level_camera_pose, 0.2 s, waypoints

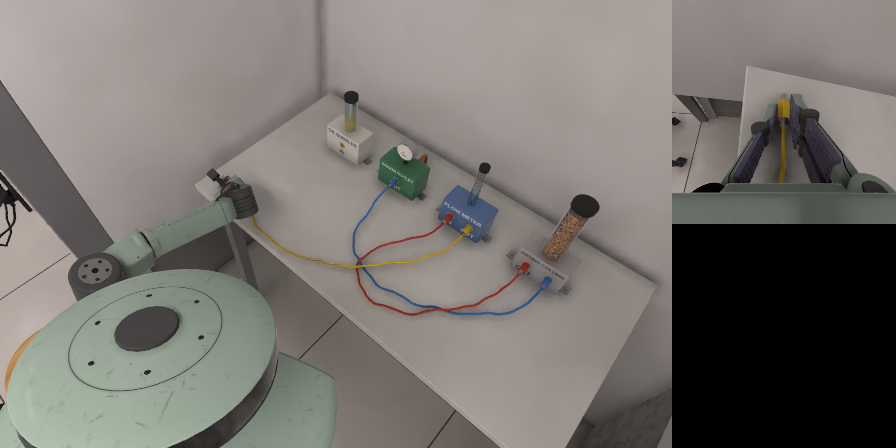R -325 1002 876, -39 58 71, 69 -33 65, 16. Base. Camera 1026, 0 80 59, 100 0 0
R419751469461558571569467565016 B500500500

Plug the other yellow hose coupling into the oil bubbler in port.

R420746470461558572569467564000
